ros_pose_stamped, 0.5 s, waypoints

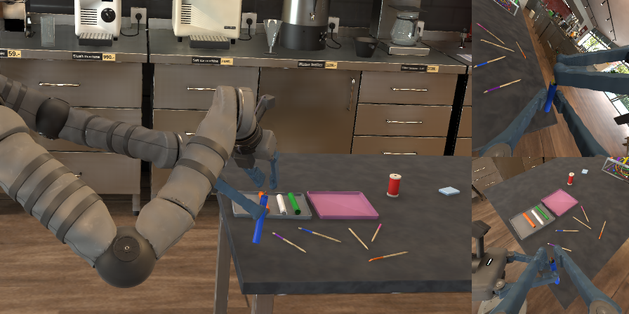R 606 -369 165, 60 25 -76, 47 -88 9, 15. L 580 -381 99, 32 -89 -32, -71 -45 53, 14. Camera -271 -1370 699, 58 74 -35, 80 -60 7
right_pose: {position: {x: 0.6058, y: -0.3693, z: 0.1648}, orientation: {x: -0.906, y: -0.243, z: -0.345, w: 0.043}}
right_gripper: {position: 0.0150}
left_pose: {position: {x: 0.5797, y: -0.3813, z: 0.0993}, orientation: {x: 0.774, y: -0.249, z: 0.357, w: 0.460}}
left_gripper: {position: 0.0135}

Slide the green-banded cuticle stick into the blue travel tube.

right_pose: {position: {x: 0.6079, y: -0.3696, z: 0.1958}, orientation: {x: -0.952, y: -0.100, z: -0.288, w: 0.037}}
left_pose: {position: {x: 0.5741, y: -0.3619, z: 0.1010}, orientation: {x: 0.774, y: -0.249, z: 0.357, w: 0.460}}
left_gripper: {position: 0.0002}
